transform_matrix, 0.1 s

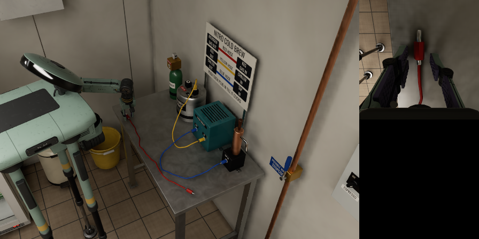R 545 187 31, 4 17 -99, 98 -21 0, 36. Base. Camera -150 -1153 1328, 47 58 -67, 78 -63 0
matrix: 0.204 0.978 0.036 0.545 0.964 -0.207 0.168 0.187 0.172 0.000 -0.985 0.031; gripper: 0.036
base: 0.000 0.000 0.000

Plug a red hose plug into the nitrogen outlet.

matrix: 0.203 0.978 0.037 0.545 0.964 -0.207 0.168 0.187 0.172 0.002 -0.985 0.022
